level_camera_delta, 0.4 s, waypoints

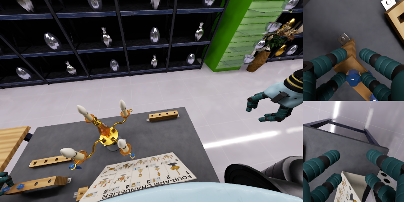R 423 336 224, 0 100 0, 44 0 -90, 33, tips 18 -25 131, 19 24 131, -19 24 131, -19 -24 131. L -697 627 0, 0 100 0, 50 0 86, 15, tips 18 15 131, 19 -16 131, -19 -18 132, -19 18 132. Base. Head -10 50. Camera 737, 0 77 64, 100 0 0

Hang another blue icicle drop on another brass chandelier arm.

R500500500500500500501t500500500i500501500m500500500r500500500 L499483501500500500497t500499499i500502500m500504500r500495500
